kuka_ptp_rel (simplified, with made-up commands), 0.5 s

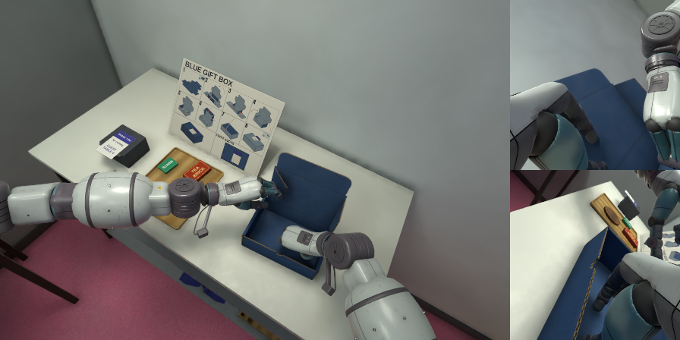R joints 56 40 -65 94 77 -51 -56, 653 -64 24, 26 2 -97, -3 100 1, 23, tips 21 28 153, 22 88 155, 9 54 92. L joints 44 49 -60 106 -20 -8 73, 688 62 140, 54 -46 -70, -52 48 -71, 16, tips 21 -33 153, 22 -85 155, 8 -54 93. Torso joints 554. Camera 264 -98 883, 53 28 -80, 54 -84 7

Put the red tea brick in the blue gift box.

R: PTP_REL {A1 0.05, A2 -0.17, A3 0.02, A4 -0.35, A5 0.18, A6 -0.06, A7 -0.23}
R: GRIP(22.7)
L: PTP_REL {A1 3.76, A2 8.91, A3 -7.75, A4 9.66, A5 4.43, A6 -0.58, A7 -1.32}
L: GRIP(15.4)
L: SET_index({index_x 0.5, index_y 2.7, index_z -0.5})
